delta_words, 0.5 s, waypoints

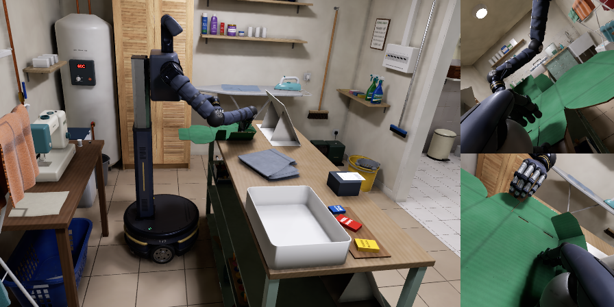R 122 753 2094, -11 99 4, -11 -5 99, 96, tips 14 -10 124, 21 104 125, 4 103 126, -12 107 121, -28 104 102. L -52 741 2286, 10 82 -56, -14 57 81, 41, tips 15 -21 124, 21 -77 126, 4 -76 126, -12 -77 122, -28 -79 109. Base. Camera 769, 3 40 92, 100 -7 0

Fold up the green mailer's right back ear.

R left 2 down 26 near 1 tipnear 1 ccw 1 tipleft 2 close 11t495513502i500502500m498506500r500499500l499500500 L right 6 up 2 near 12 tipaway 0 open 6t500507501i500500500m500500500r500500500l500500500
